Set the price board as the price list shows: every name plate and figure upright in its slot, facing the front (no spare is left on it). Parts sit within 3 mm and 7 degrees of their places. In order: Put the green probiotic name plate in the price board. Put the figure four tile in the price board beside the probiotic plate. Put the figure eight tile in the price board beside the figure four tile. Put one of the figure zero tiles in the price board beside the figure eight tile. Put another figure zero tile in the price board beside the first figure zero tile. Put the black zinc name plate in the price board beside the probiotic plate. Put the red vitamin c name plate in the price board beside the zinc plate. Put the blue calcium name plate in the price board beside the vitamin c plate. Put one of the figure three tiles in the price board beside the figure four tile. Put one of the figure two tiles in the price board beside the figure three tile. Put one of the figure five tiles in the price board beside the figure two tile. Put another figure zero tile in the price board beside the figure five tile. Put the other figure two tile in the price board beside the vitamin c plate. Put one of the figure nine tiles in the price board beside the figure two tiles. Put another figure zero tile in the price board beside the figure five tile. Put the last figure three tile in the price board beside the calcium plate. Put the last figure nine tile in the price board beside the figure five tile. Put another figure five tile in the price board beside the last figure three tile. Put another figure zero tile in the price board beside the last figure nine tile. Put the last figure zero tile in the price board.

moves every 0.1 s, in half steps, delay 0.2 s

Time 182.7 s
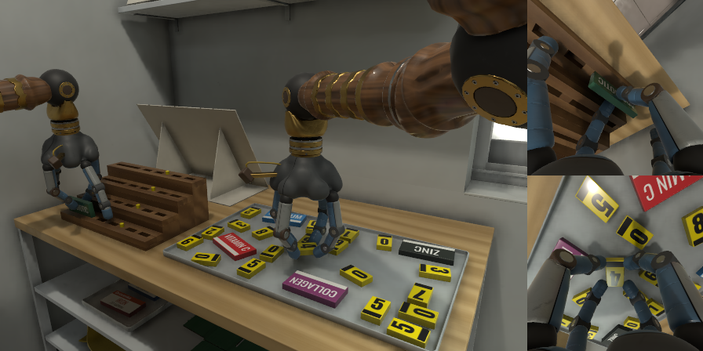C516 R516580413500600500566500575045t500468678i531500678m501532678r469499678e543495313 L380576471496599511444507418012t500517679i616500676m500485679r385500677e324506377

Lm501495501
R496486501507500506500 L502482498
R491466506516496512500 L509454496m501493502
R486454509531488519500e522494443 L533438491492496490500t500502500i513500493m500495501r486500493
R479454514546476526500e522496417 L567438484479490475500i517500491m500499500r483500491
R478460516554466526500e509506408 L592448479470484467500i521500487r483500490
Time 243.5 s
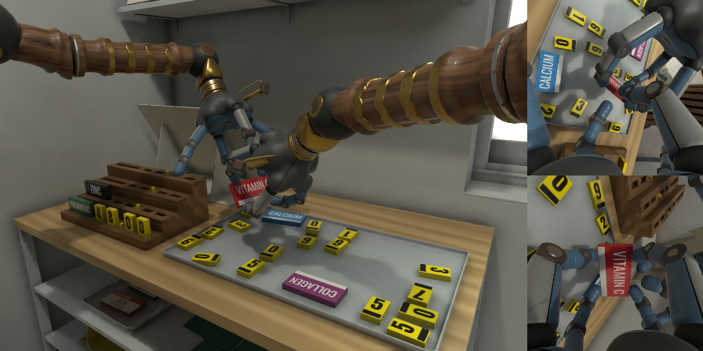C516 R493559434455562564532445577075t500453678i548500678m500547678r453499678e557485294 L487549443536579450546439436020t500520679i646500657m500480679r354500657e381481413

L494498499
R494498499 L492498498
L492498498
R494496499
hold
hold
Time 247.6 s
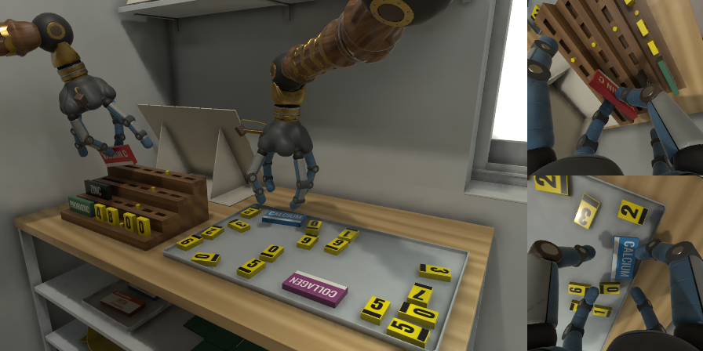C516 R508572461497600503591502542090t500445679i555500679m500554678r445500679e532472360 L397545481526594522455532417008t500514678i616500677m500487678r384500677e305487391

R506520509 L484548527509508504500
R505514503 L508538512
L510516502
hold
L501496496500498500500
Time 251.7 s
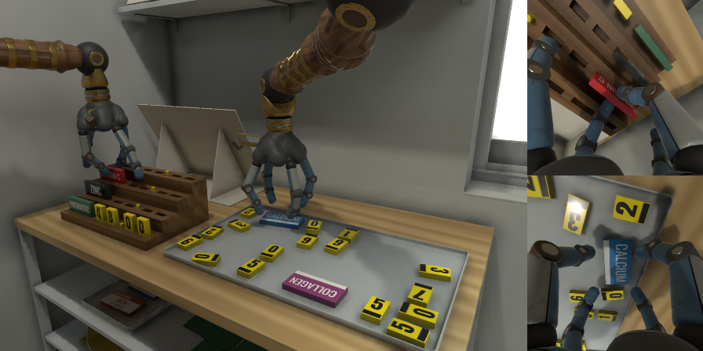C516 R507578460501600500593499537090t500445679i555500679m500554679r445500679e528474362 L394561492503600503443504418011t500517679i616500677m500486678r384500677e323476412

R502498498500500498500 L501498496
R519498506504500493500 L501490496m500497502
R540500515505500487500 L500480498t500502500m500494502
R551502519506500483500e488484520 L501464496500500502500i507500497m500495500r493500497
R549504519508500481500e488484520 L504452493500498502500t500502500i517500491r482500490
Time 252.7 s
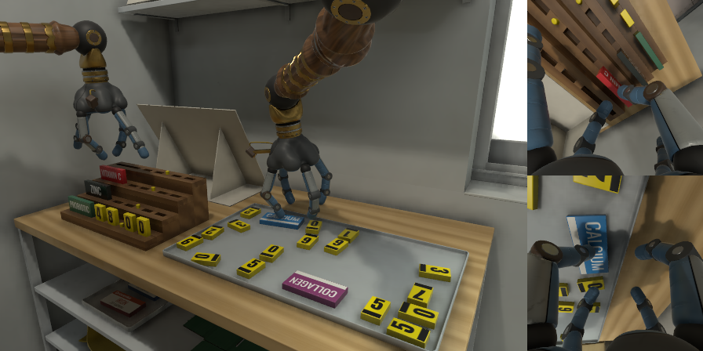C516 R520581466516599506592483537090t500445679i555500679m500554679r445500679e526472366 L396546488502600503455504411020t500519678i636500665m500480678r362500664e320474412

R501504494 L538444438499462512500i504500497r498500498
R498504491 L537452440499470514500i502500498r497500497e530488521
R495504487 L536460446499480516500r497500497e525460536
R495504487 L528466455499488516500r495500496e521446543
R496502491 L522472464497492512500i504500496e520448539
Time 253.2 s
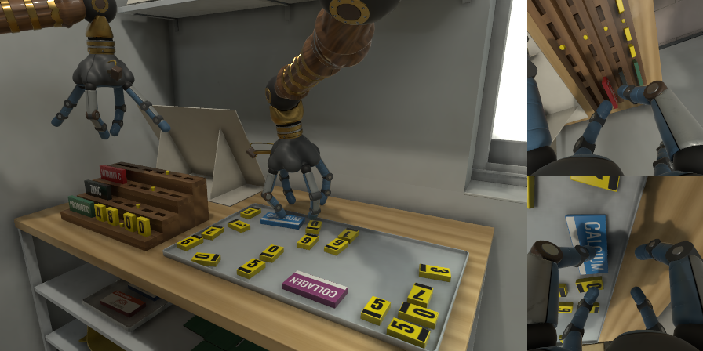C516 R520581466516599506592483536088t500447679i555500679m500554679r445500679e527472365 L404531474492600503487502401020t500520679i645500658m500480678r359500662e324471416

R499490494 L516480475498496508500i505500496r495500496e514460530
R495478493500500500500t500496501 L510486484r496500496e510470521
R474476486496500509500t500499500 L504492491r498500498
R451482479492500519500 L501496494498500500500i501500499
R446496476492500521500 L499500496
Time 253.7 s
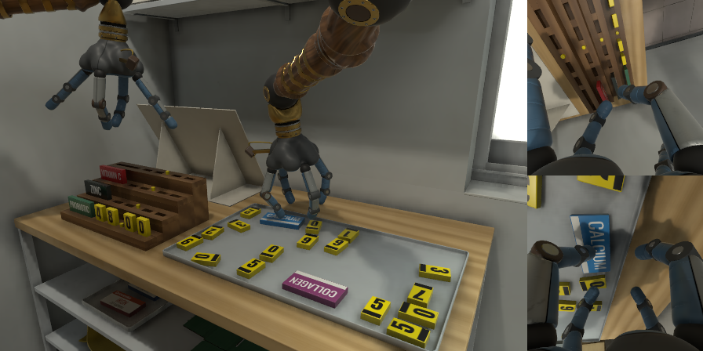C516 R518578464515599506592484536090t500445679i555500679m500554679r445500679e529472363 L409526467483599502492501400020t500520679i645500658m500480678r355500658e325462422

R453504480492500519500
R472504486496500511500
R491500494
hold
hold
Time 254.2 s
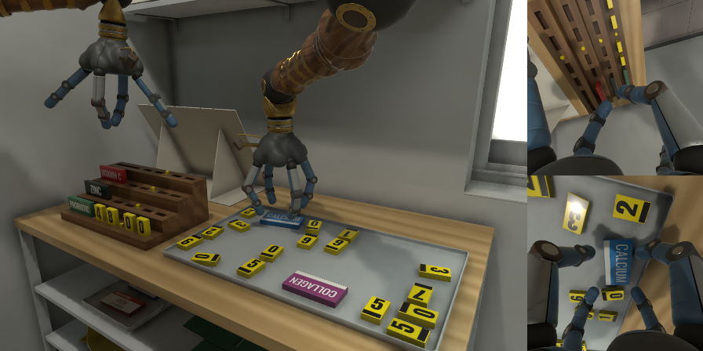C516 R507578460501600500593499537090t500445679i555500679m500554679r445500679e528474362 L409526467484599501492500400020t500520679i646500658m500480678r354500657e325462422

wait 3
R498498498 L498498498
hold
R499498496 L499498496
hold
hold
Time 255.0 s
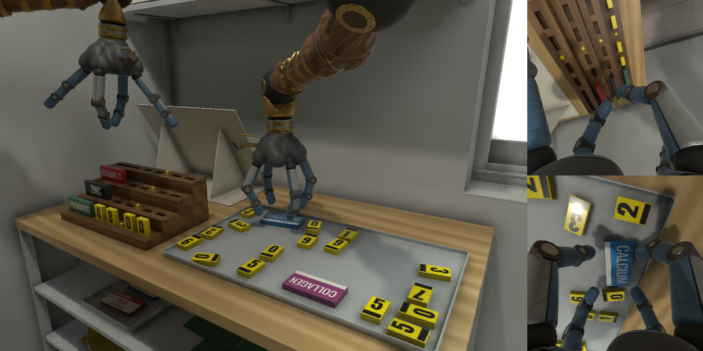C516 R507578460500600500593500537090t500445679i555500679m500554679r445500679e528474362 L408526467484599501492500400020t500520679i646500658m500480678r354500657e325462422

R521498507503500495500
R542500515505500487500
R551502519508500483500e492484521
R549506521508500481500
R538510514507500485500
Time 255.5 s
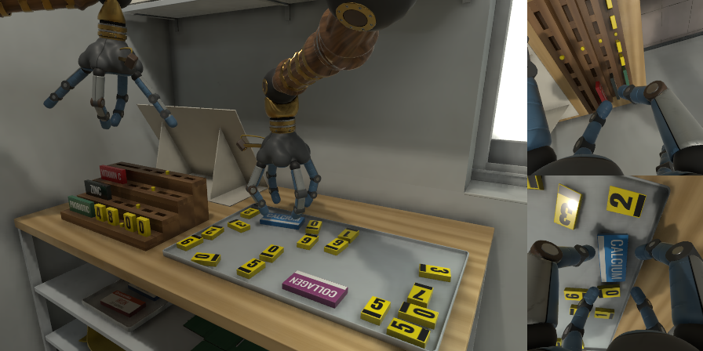C516 R513578462507600502593493537090t500445679i555500679m500554679r445500679e528473363 L408526466484599501492500400020t500520679i646500658m500480678r354500657e325462422

R523516507504500491500
R512510501
R504504499
hold
R499506496
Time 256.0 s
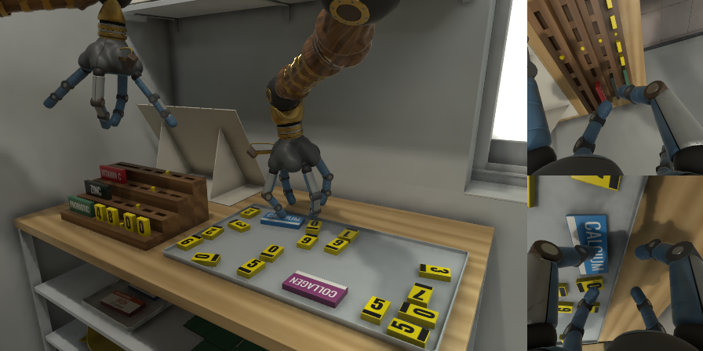C516 R520581466515599506592484537090t500445679i555500679m500554679r445500679e526472365 L408525466484599501492500400020t500520679i646500658m500480678r354500657e325462422

R496504491
R493504486
Rt500498501
R498502491
R499490494t500495502
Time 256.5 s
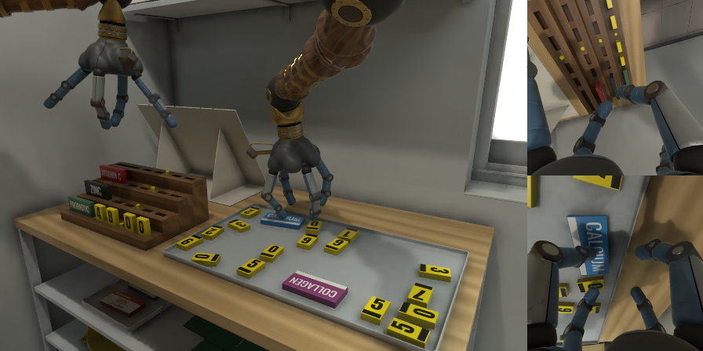C516 R519581465515599506592484536087t500448678i555500679m500554679r445500679e527473364 L408526466484599501492500400020t500520679i646500658m500480678r354500657e325462422

R495480493500500500500
R474476486496500509500t500498500
R453480480494500517500t500501499
R446492476492500521500e493502503
R454502478492500519500
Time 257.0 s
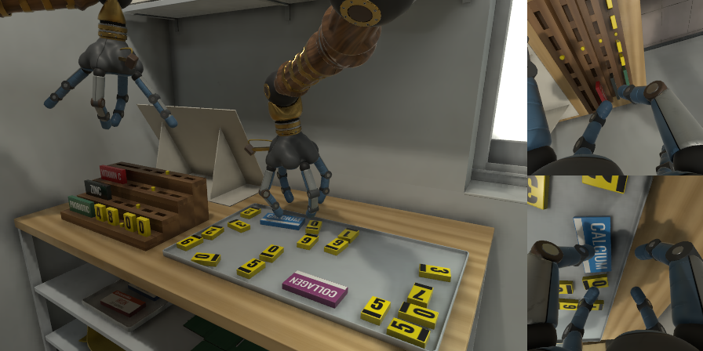C516 R517578463513599505592486536091t500444680i555500679m500554679r445500679e529473363 L408526466484599501492500400020t500520679i646500658m500480678r354500657e325462422

R472504488496500511500
hold
R500498498500500502500
hold
hold
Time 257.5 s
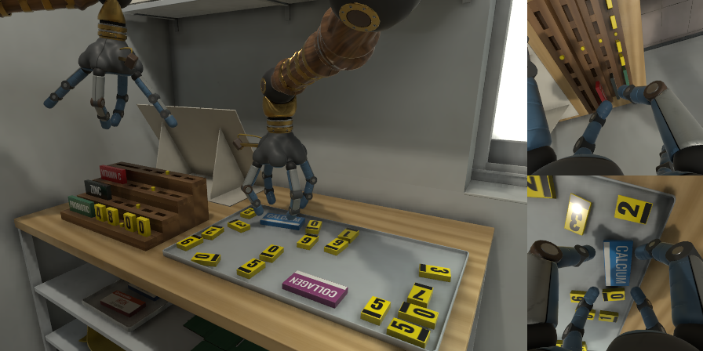C516 R507578459500600500593500537090t500445679i555500679m500554679r445500679e529474362 L408526466484599501492500400020t500520679i646500658m500480678r354500657e325462422

R498504502500502500500
R494510509
R494516507
R498520500500500500500
R501522496
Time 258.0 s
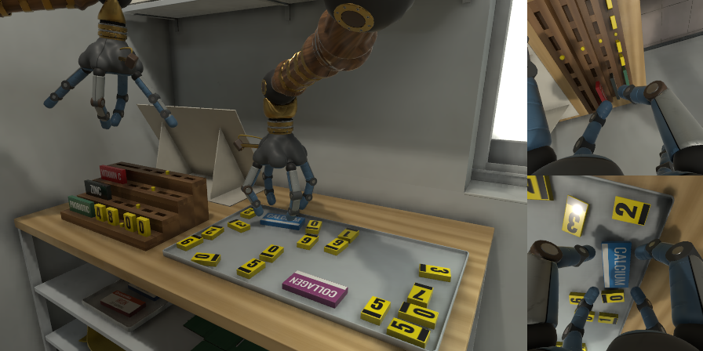C516 R506579461500600500593500536090t500445679i555500679m500554679r445500679e526474364 L408526466484599501492500400020t500520679i646500658m500480678r354500657e325462422

R501520496
R500516498
R500512498t500502500i498500500m500497500r502500500
R498506498t500508500i492500500m500491500r508500500
R499502496t500511500i489500500m500489500r511500500
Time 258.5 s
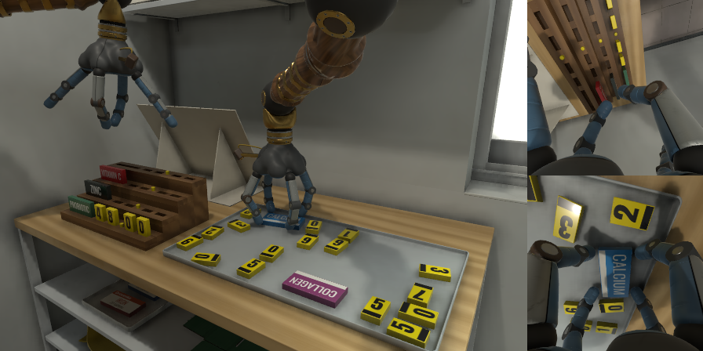C516 R506585461500600500593501536090t500445679i555500679m500554679r445500679e522476365 L408526466484599501492500400020t500520679i646500658m500480678r354500657e325462422

R499502496t500502500i497500500m500496499r503500500
Rt500503498i494500498m500492497r506501498
Rt500504498i493500497m500491497r507501497
Ri493499498m500492498
hold
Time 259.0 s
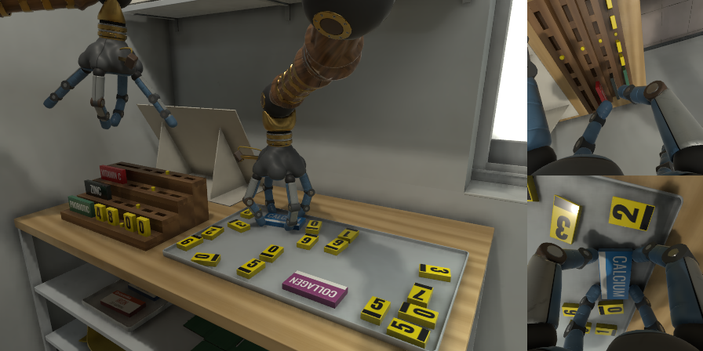C516 R506586461500600500593500536076t500452678i548500678m500547678r452499678e522476365 L408526466484599501492500400020t500520679i646500658m500480678r354500657e325462422

Rm499493499 L503496497498500498500
R499494496 L520490492493498492500e512482513
R499484496i495498499r505502499 L544484487486496487500e520472521
R499464494502498502500m498493498 L569490482474492476500e538496514
R499446487503494503500 L587502478466486468500e549528500
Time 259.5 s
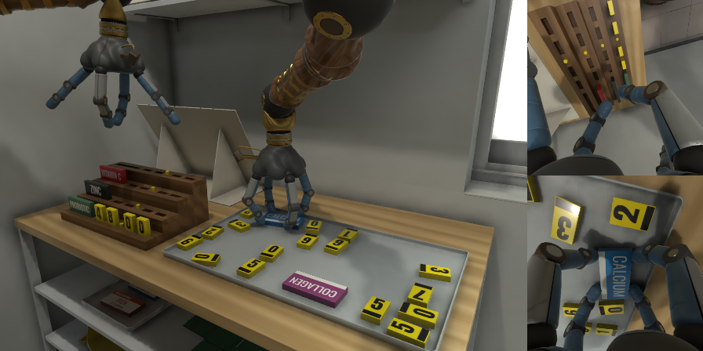C516 R506585461500600500593500536076t500452678i548500678m501547678r453499678e523476364 L413524465489599496494495400020t500520679i646500658m500480678r354500657e326459424

R495446476512484509500 L585510475467484471500e552536495
R491452467522472513500e568512429 L579516476474484478500
R490458461527464516500e567518414 L577520475476482480500
R486462458532460515500e559526404 L581524474475480482500
R483468455536458514500e556522400 L585530475477478485500
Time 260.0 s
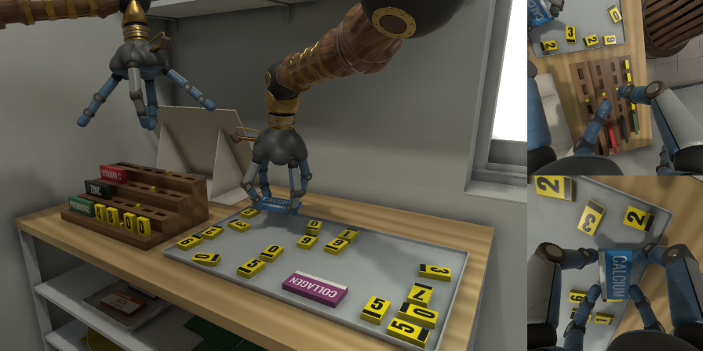C516 R504572456491599514584500553075t500452678i548500678m500547678r453499678e540478348 L436527459514594469504468405020t500520679i646500658m500480678r354500657e339467423

R481472453540458513500e549520394 L589534474477474491500
R480474449545456512500i495497499e536524387 L594538471477470495500
R478478448547456508500e523530382 L596542469478468499500
R476480448552458505500e516526385 L597544467479468504500e590526482
R474482448555460501500m497494498 L597546466480466508500e592520481
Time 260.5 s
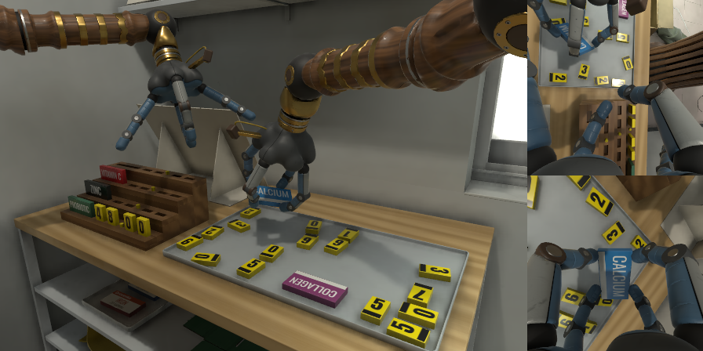C516 R499564445472587540561483578075t500452678i548500678m500547678r453499678e551483323 L460535452529584454521448417020t500520679i646500658m500480678r354500657e353473421

R474482451555462500500 L594550463481466512500e587510484
R476486460543472499500 L574542469490476510500e570502488
R480490471527484498500 L550532476497488503500
R483492484515490499500 L525516489
R489498494
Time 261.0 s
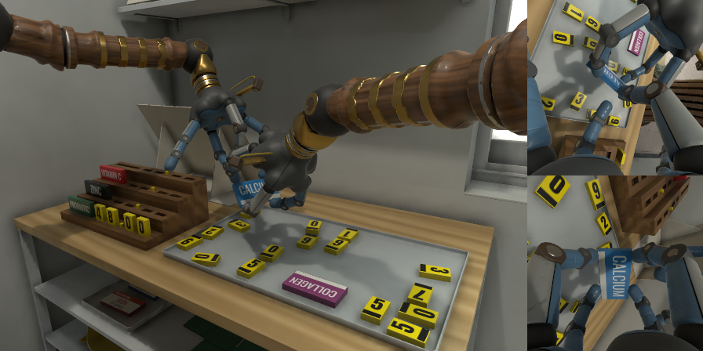C516 R492559434456562564534445577076t500452678i547500678m500547678r453499678e555487293 L485548443535579449546439436020t500520679i646500658m500480678r354500657e377477416

hold
Ri495496498
hold
hold
hold
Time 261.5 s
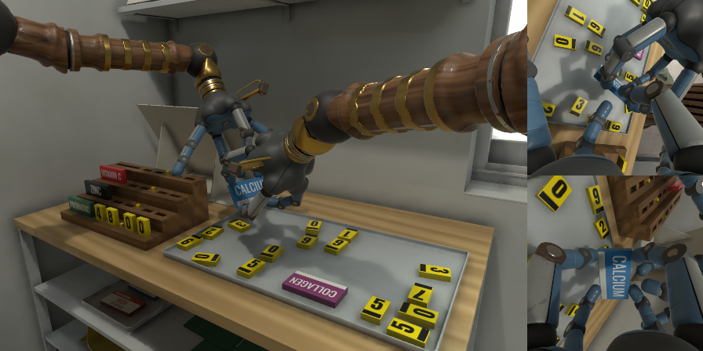C516 R491559433454561565532444576076t500452678i547499678m500546678r453499678e556487292 L486549443536579450546439436020t500520679i646500658m500480678r354500657e378477416

R496498499
hold
hold
R496498499i495496499m496495499
L497498497
L497502495
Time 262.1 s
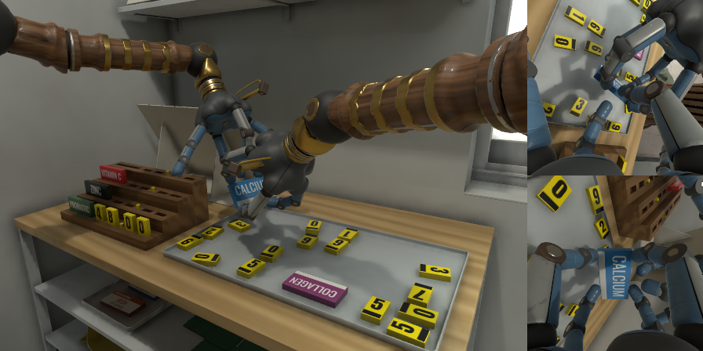C516 R491559433454561565532444576076t500452678i547499678m500547678r453499678e556487292 L486549443536579450546439436020t500520679i646500658m500480678r354500657e378477416

L501514488502500500500
L504524482
L506524483
L505518487
L502514490
Rr506503498 L500508492t500496500m500504500
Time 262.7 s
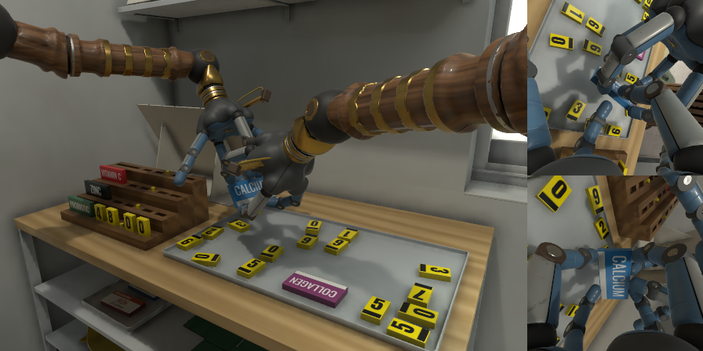C516 R491559433454561565532444576076t500452678i547499678m500547678r452499678e556487292 L488554440535579451546439435020t500520679i646500658m500480678r354500657e379480414

L499504494
Rt500503499i497498499m498497499r504502499 Lt500496500m500504500
R498496498t500501500i499500500m500499500r501500500 L498496498t500496500m500505500
R498494498t500499500i501500500m500501500r499500500 Lt500501500m500505500
Rt500498500i502499500m500502500r498500500 Lt500501500m500505500
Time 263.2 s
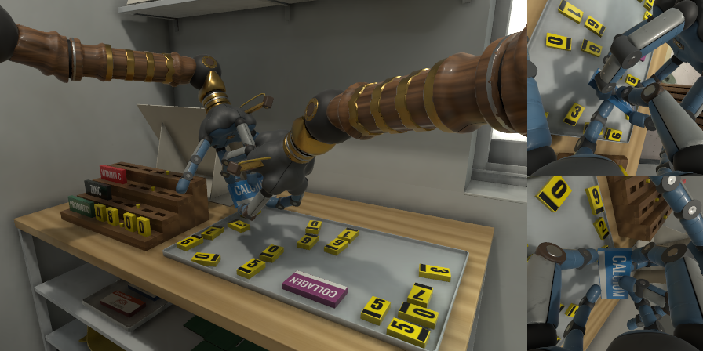C516 R491559433454561565532444576076t500451678i548500678m500547678r452498678e556487292 L488556439535580451546439435013t500516679i646500658m500484679r354500657e380480413

Rt500498500i502499500m500502500r498501500 Lt500498499m500501499
R496498499t500498500i502499500m500502500r498501500 Lt500493497i498500502m500504497r503500502
R499494496t500497500i503500500m500503500r497501500 L496500499t500491496i493500506m500507495r507500506
R505486487 L493502503t500493497m500509495r508500506
R513478476i502500500m500504500r498501500 L485500511500502500500t500495497i492500506r508500506
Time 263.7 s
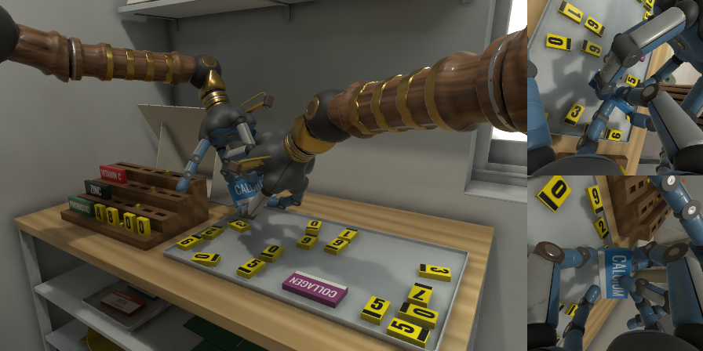C516 R491558433454561565532444576081t500448679i550499678m500549679r450498678e556486292 L488556439535580451546439435009t500514678i645500658m500486679r356500659e380480413

R514474472i502500500r498501500 L468488526502504498500i492500506r508500506
R513476476499496494500t500504500i497501500m500496500r504501500 L447478540508512491500i492500506r508500505
R506482489500486480500t500510500i491501500m500489500r510501500 L426472548516532481500i492500505r508500505e455486517
R500490502499474465500t500511500i489500500m500489500r511501500 L414468549524548472500i492500505r508500505e442484520
R490502516497464454500t500510500i489500500m500490500r510500500 L407468552529552471500i492500505r508500505e437488515
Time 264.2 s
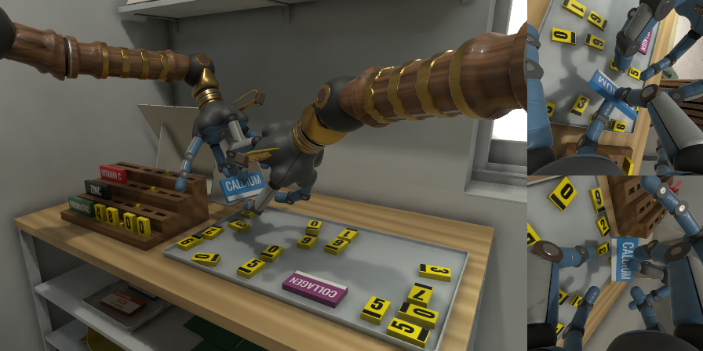C516 R495553428455562564531443576086t500447679i552500678m500552679r448499678e559483287 L482554445535580452542440431008t500514678i634500667m500486679r367500667e376480415

R486508526497458448500t500502499i497500499m500496499r504500499 L403470551532550474500i492500505r508500505e430490510
R483512531496454450500t500500501i500500501m500499500r500500501 L403470551534548476500r509500504e428488509
R481516533494452452500t500499500i501500500m499500500r499500500 L399470550535544479500r508500504e423492504
R478518534492450453500t500504499i495500499m500495499r504500499 L397472552536542483500e420490499
R478518536491448457500t500503500i497500500m500498500r503500500 L395474551539538488500e421488497
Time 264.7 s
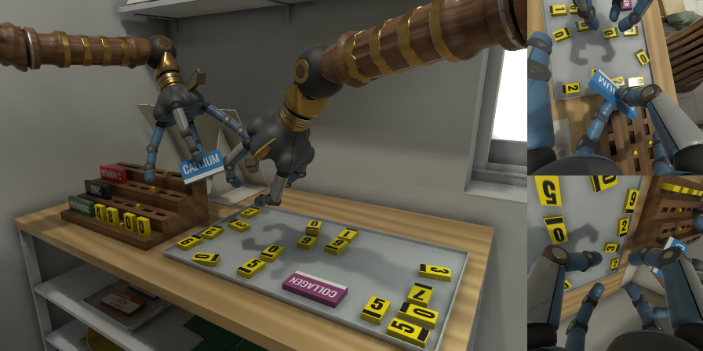C516 R493555432464580549479442579063t500458678i542500678m500540678r459500678e566469310 L457546459535584459490460409008t500514678i622500675m500486678r379500675e355478418

R478522538488446461500t500502500i498500500r503500500 L395474553542534493500e418488493
R478524538488444463500t500499501i501500501m500501501r499500501 L392476555544528497500e417490486
R477526540485444464500t500501500i498500500m500499500r502500500 L392478557545522501500e418492481
R477528540482444468500t500504499i494500498m500494498r506500498 L394482555548516506500e418494472
R475534540482442472500t500501500i499500500m500501500r500500501 L396490556549510508500e422498465
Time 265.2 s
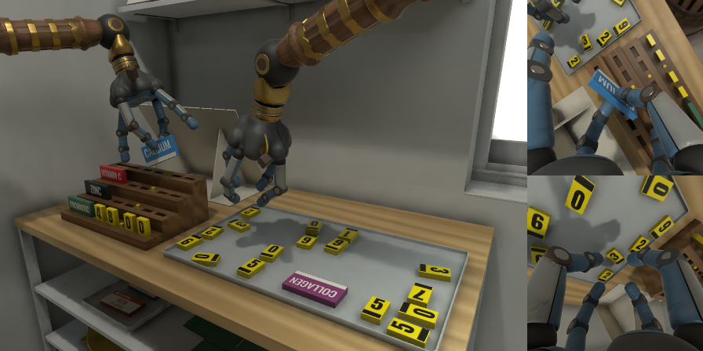C516 R488563443482595524420471552059t500460679i540500679m500539679r461500679e555447355 L426539477533593486454503411008t500514678i621500675m500486678r384500677e324476413

R478536538481444475500m500502501r498500501 L402500557547504510500e433506459
R481538531482452480500 L416520560543498509500e453514461
R487536524487464485500 L439538555533496507500e479516473
R492532517493480492500 L478548538
R498524508 L504542519
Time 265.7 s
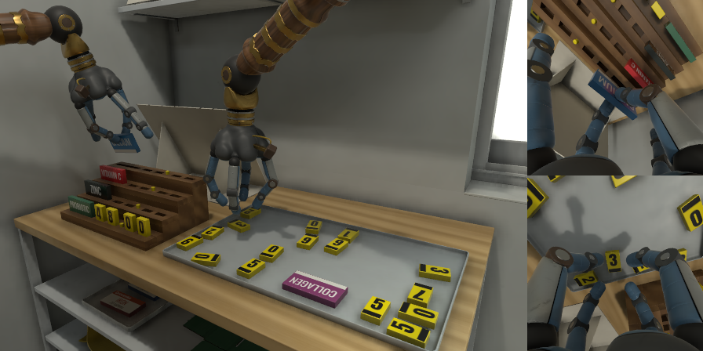C516 R482574453497600502400497508057t500462679i538500678m500539679r462500679e529448377 L399541495526593524447535423008t500514678i621500675m500487678r385500677e308479402

R502512502 L511524504502498500500
hold
hold
hold
hold
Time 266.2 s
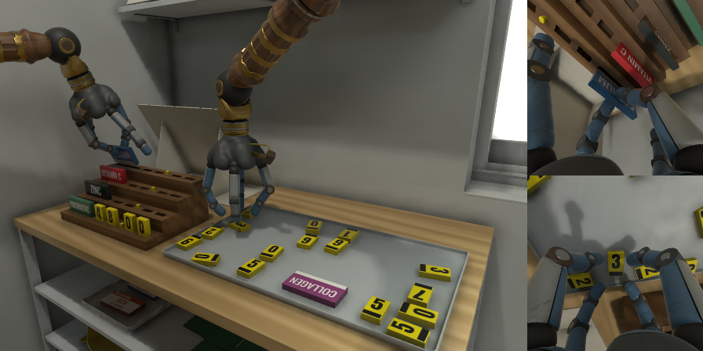C516 R481578455499600500400499503058t500462679i538500678m500539679r461500679e525451378 L398548499525593529447538424008t500514678i621500675m500487678r385500677e310480401

hold
R505500497 L507498497
L507498497
hold
hold
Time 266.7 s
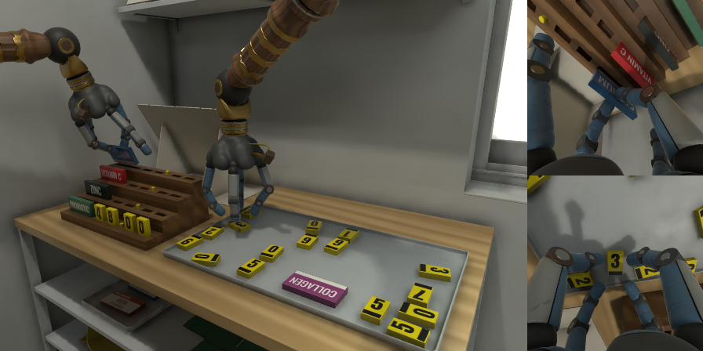C516 R481578455499600500400499503058t500462679i538500678m500539679r461500679e526451378 L398549499525593529448538424008t500514678i621500675m500487678r385500677e310481401

R498508498 L501504496500500498500
R498520498 L501510496
R499526496500500498500 L498510498500500498500
R500526498
R500522498 L498500500502500500500
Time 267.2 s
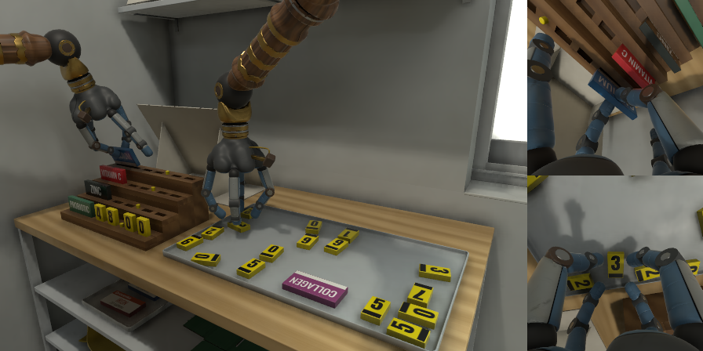C516 R481581455500600500400500503058t500462679i538500678m500539679r461500679e523454378 L398550499526592529448538424008t500514678i621500675m500487678r385500677e310482401

R501514496t500502500i498500500m500497500r503500500 L498500500502500502500
R501506496t500508500i493500500m500491500r509500500 L501500496503498505500
R501502496t500503500i498500500m500498499r502500499 L505500495507496508500
R501502496t500504498i494500498m500494497r507500497 L506500493
Rt500505497i491500496m500491496r509500496 L504500493
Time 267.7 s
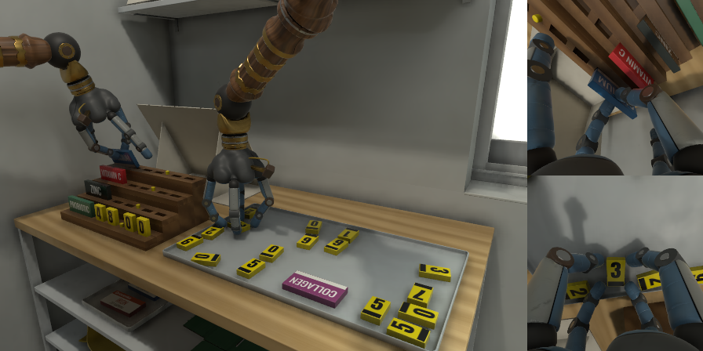C516 R481586455500600500400500503052t500464679i536500679m500536679r464500679e521456378 L398551500524592530448539424008t500514678i621500675m500487678r385500677e311482400

Rt500505498i492500497 L501498496497500503500
Ri494499498m499494498r507501498 L502498500493500505500
L505498505484500509500
Ri495497499 L510500508479500514500
R502492498m497495498r505503498 L514500513476500515500e563450571
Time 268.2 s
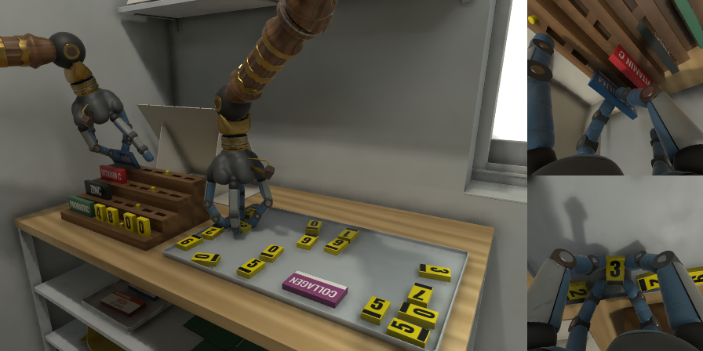C516 R481586455500600500400500503043t500468677i531502677m501531677r469498677e521457378 L398552499520594528447535422008t500514678i621500675m500487678r385500677e314480405

R502484498 L514502511476500517500t500496498m500507496
R501472496 L510504510478500516500t500499500m500502499
R501464496 L509506506481500512500t500501500m500499500
R501474496i495496497 L506502501t500501500m500499500
Lt500502500m500499500
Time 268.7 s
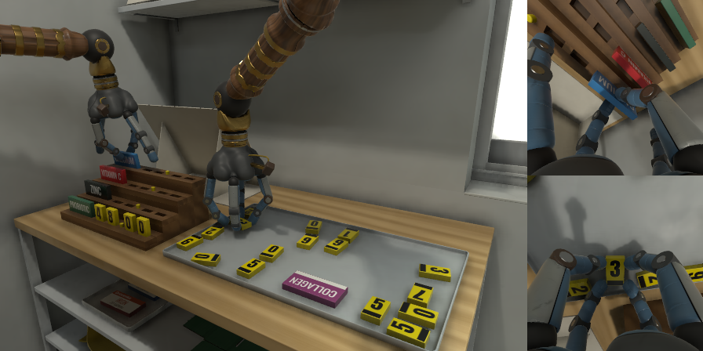C516 R481582455500600500400500503043t500468678i531501678m501531677r469499677e524453378 L401554503506600507444509418009t500515679i621500675m500486679r385500677e330469419

hold
Ri495496498m496496498r505504498
L500498498500500502500t500499500i502500499m500499500r498500499
Lt500500499i513500492r484500492
Lt500501500i514500491m500498500r483500491
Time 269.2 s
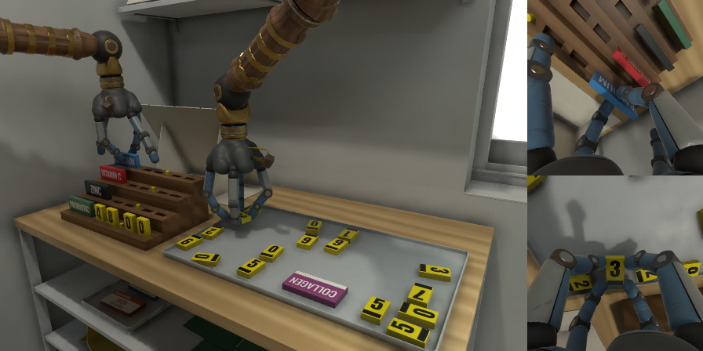C516 R481580455500600500400500503044t500468678i531501677m501531677r469499677e524453378 L401554503504600504444506417012t500517679i621500675m500485679r385500677e331469420

Lt500501500i513500491r480500487
Li512500491r484500488
Ri495495499m495495499 L499496496i511500491r487500490
R500496498 L497496495i508500493
Li505500496r497500497
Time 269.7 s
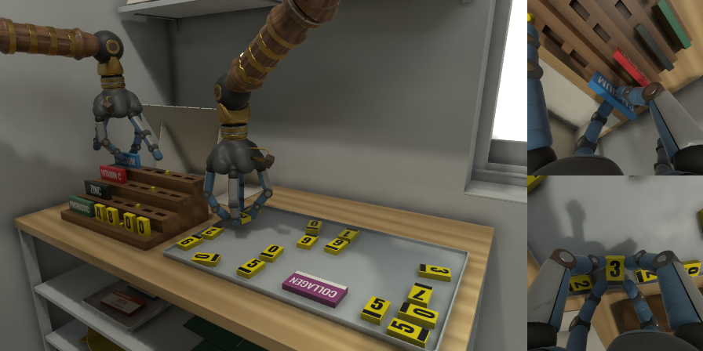C516 R481580455500600500400500503044t500468678i531501677m501531677r469499677e525453378 L401554503504600504444505417014t500517678i639500663m500483679r360500662e331468420

Lr499500499
R501498496 Li501500499r499500499
Lr496500496
R503492495500508502500 L501492496r497500497
R504478491502522502500e513488497 L501482496r497500497
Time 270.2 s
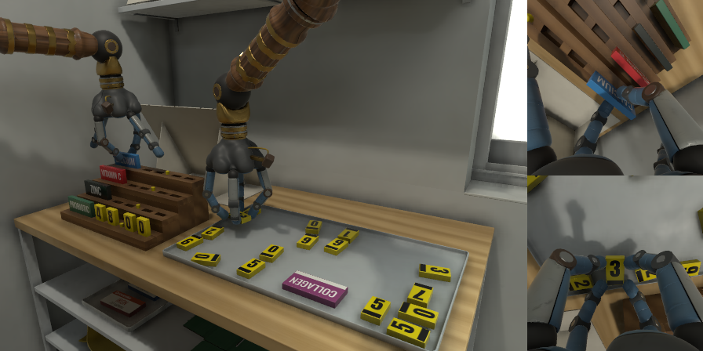C516 R481580455500600500400500503044t500468678i531500678m501531678r469499678e525453378 L400554503504600504444505417015t500517678i645500658m500483679r356500660e331468420

R507472487503540503500e524484491 L505470495t500503500m500497500r496500496
R507474485505560505500e530492484 L510460490r496500496
R507478485507572508500e533498478 L524460483495500497500
R509478486506574509500i495495497m494495498r505505498e534502476 L543464470483498494500
R507482485505574513500e532506474 L564472458471496494500
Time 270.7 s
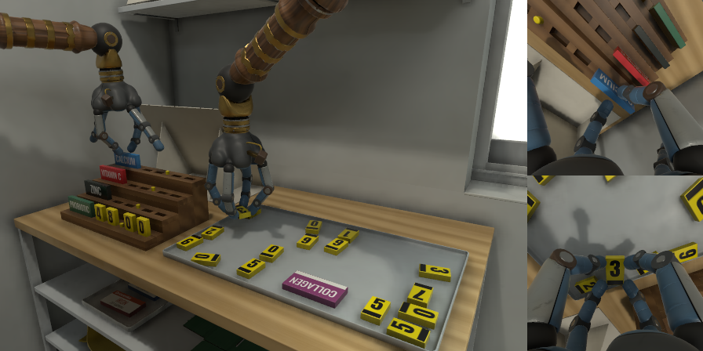C516 R482575453498600504408496539044t500468678i531500678m501531678r469499678e533449374 L402547501504600504444505417019t500520678i646500658m500481679r357500660e330466421

R508484483505574513500 L578480451465492492500
R510484482505574515500 L587486445463486492500
R510484482504574517500 L591490440462482494500e591492515
R510484482504572519500e534522456 L589494439465478499500e591490513
R508486481504572521500e531528451 L588498441469474502500e591494507
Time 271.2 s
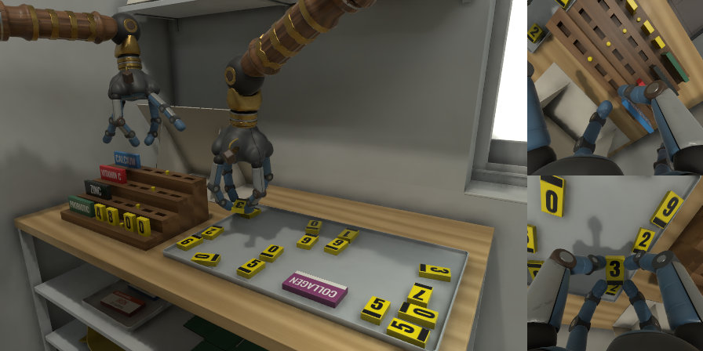C516 R484570450491599513457485589044t500468678i531500677m500531678r469499678e545451363 L422542489512596476451485414020t500520678i646500658m500480679r357500660e348464426

R508486481503572523500e531536443 L589502439471472504500e590498501
R508488481503570525500e528544436 L587504439472468508500
R510488482502570529500e525550430 L585504438473466513500
R508488479504570531500e521556423 L585506438476464515500
R508490479503568533500e516560415 L584508440478462518500
